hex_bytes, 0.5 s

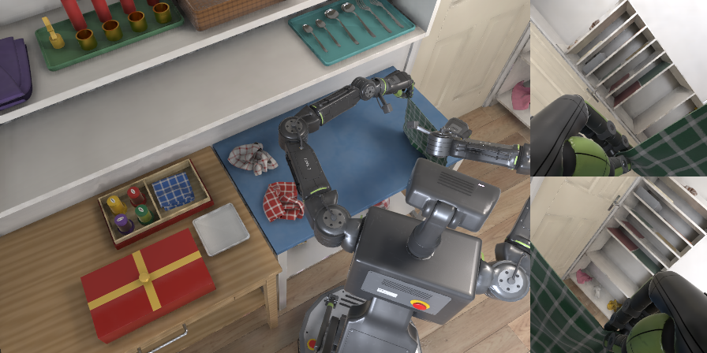R 558 1155 880, 23 94 26, 63 -35 70, 0, tips 15 39 125, 21 51 126, 4 47 126, -13 47 122, -27 49 110. L 462 1156 1077, 49 84 23, -76 54 -36, 0, tips 13 -40 125, 23 -51 126, 4 -51 126, -13 -47 121, -27 -49 109. Base. Camera 2206, -3 84 54, 100 4 0

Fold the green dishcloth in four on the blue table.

8C65749328C380F803FFF800800800800800800800800800800800800800800800818AE08826C97FF7F9FFF800800800800800800800800800800800800800800800800800800
